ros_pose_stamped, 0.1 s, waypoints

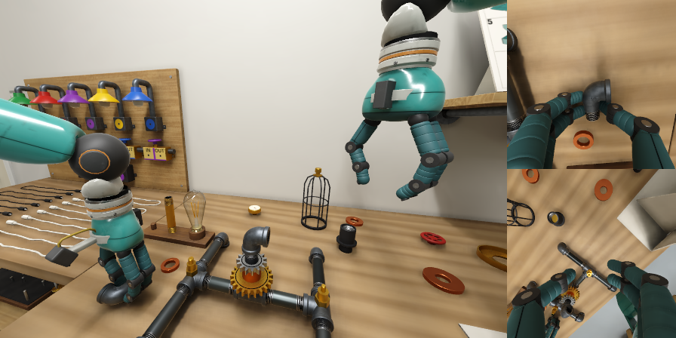R 507 -98 226, 0 0 -100, -73 -68 0, 45, tips 0 -32 145, 12 31 147, -12 31 147. L 414 311 24, 0 0 -100, 16 99 0, 17, tips 0 18 144, 12 -17 146, -12 -14 146. Base. Head 14 15. Camera 199 23 314, 94 24 -25, 25 -97 0
right_pose: {position: {x: 0.5075, y: -0.0979, z: 0.2257}, orientation: {x: 0.918, y: -0.398, z: -0.001, w: 0.002}}
right_gripper: {position: 0.0451}
right_thumb: {thumb_x: 0.0000, thumb_y: -0.0315, thumb_z: 0.1453}
right_index: {index_x: 0.0115, index_y: 0.0307, index_z: 0.1467}
right_middle: {middle_x: -0.0115, middle_y: 0.0307, middle_z: 0.1467}
left_pose: {position: {x: 0.4138, y: 0.3112, z: 0.0243}, orientation: {x: 0.081, y: 0.997, z: -0.001, w: 0.002}}
left_gripper: {position: 0.0167}
left_thumb: {thumb_x: 0.0000, thumb_y: 0.0179, thumb_z: 0.1444}
left_index: {index_x: 0.0115, index_y: -0.0174, index_z: 0.1462}
left_middle: {middle_x: -0.0115, middle_y: -0.0143, middle_z: 0.1461}
base: {forward: 0.0000, left: 0.0000, turn_left: 0.000}
head: {pan: 0.250, tilt: 0.254}

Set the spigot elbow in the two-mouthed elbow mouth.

right_pose: {position: {x: 0.5071, y: -0.0986, z: 0.2254}, orientation: {x: 0.916, y: -0.401, z: -0.002, w: 0.001}}
right_gripper: {position: 0.0459}
right_thumb: {thumb_x: 0.0000, thumb_y: -0.0325, thumb_z: 0.1456}
right_index: {index_x: 0.0115, index_y: 0.0310, index_z: 0.1467}
right_middle: {middle_x: -0.0115, middle_y: 0.0310, middle_z: 0.1467}
left_pose: {position: {x: 0.4174, y: 0.3098, z: 0.0590}, orientation: {x: 0.042, y: 0.999, z: -0.001, w: 0.002}}
left_gripper: {position: 0.0023}
left_thumb: {thumb_x: 0.0000, thumb_y: 0.0041, thumb_z: 0.1390}
left_index: {index_x: 0.0115, index_y: -0.0066, index_z: 0.1421}
left_middle: {middle_x: -0.0115, middle_y: -0.0036, middle_z: 0.1422}
base: {forward: 0.0001, left: -0.0007, turn_left: 0.000}
